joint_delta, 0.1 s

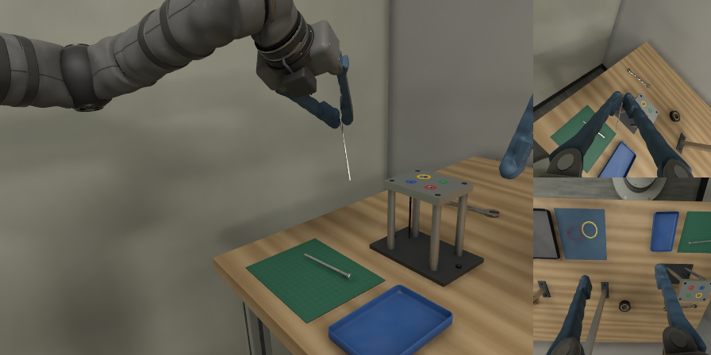R joints 91 47 -83 90 133 -122 87, 573 -279 225, 0 0 -100, 2 100 0, 124. L joints 74 20 -73 104 73 -123 -38, 647 46 240, 73 10 -68, 36 -89 26, 4. Camera 172 -307 359, 62 70 -34, 72 -69 -10

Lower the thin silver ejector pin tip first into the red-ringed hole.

R500500500500500501500500 L516450454470381553425496
